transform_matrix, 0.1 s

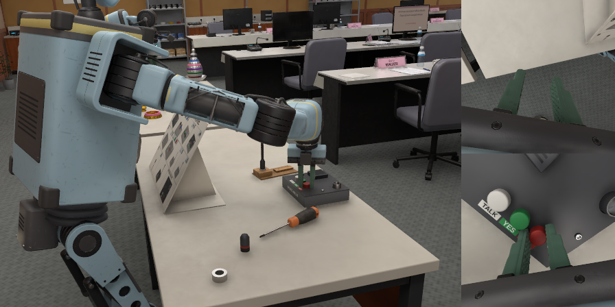R 530 -322 54, 1 0 -100, 63 -78 1, 21. L 420 403 331, 1 -1 -100, -76 -65 -1, 34. Base. Camera -423 -1217 608, 56 76 -33, 79 -61 -4
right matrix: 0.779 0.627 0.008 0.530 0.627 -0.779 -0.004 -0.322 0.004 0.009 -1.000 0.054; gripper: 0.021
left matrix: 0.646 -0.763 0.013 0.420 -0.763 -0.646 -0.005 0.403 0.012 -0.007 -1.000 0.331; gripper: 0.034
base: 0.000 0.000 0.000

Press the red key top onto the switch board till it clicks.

right matrix: 0.779 0.627 0.001 0.529 0.627 -0.779 -0.006 -0.322 -0.003 0.005 -1.000 0.041; gripper: 0.001
left matrix: 0.646 -0.763 0.012 0.422 -0.763 -0.646 -0.004 0.402 0.011 -0.006 -1.000 0.331
